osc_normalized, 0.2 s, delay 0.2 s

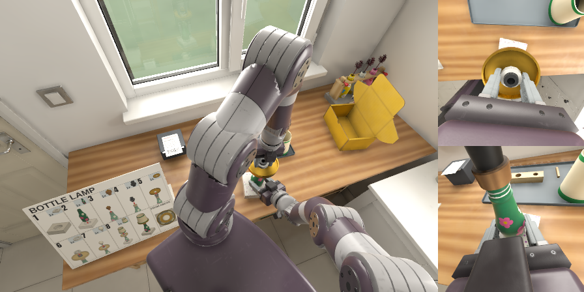R 362 246 71, 15 87 -47, 98 -17 -1, 55. L 363 250 220, 0 0 -100, 82 -57 0, 42. Base. Head 50 56. Camera -11 57 905, 36 43 -83, 76 -64 0

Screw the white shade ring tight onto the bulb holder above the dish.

[0.000, 0.000, 0.000, 0.000, 0.000, 0.000, 0.09, 0.004, 0.000, -0.002, -0.002, -0.004, -0.268, 0.22, 0.000, 0.000, 0.000, 0.000, 0.000]
